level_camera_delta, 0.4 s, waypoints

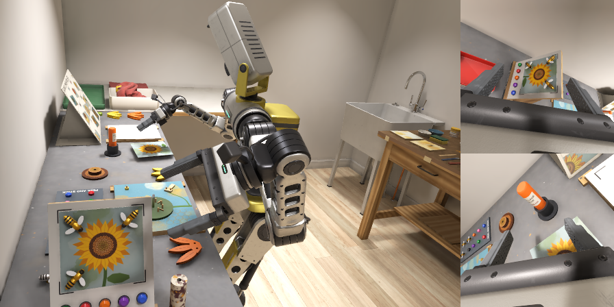R -342 538 1434, -74 56 -38, -15 41 90, 90. L -63 309 494, -86 51 -3, -27 -41 87, 110. Base. Camera 660, 5 39 92, 99 -12 0

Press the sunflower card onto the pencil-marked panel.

R563505526455520492500 B500500500
